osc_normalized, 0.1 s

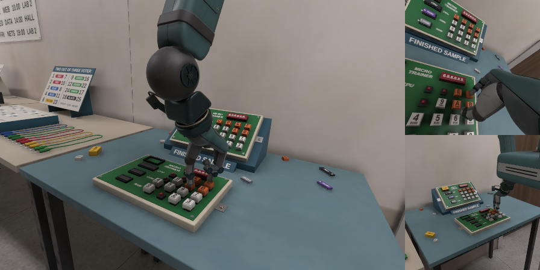R 397 -51 57, -4 17 -99, 91 -41 -11, 21, tips 15 21 125, 15 72 125, 6 43 74. Base. Camera 63 -249 272, 82 50 -29, 53 -85 5

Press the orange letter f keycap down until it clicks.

[-0.002, 0.002, -0.023, 0.000, 0.000, 0.000, 0.56, 0.000, 0.000, 0.000, 0.000, 0.000, 0.000, 0.000, 0.000, 0.000, 0.000, 0.000, 0.000]
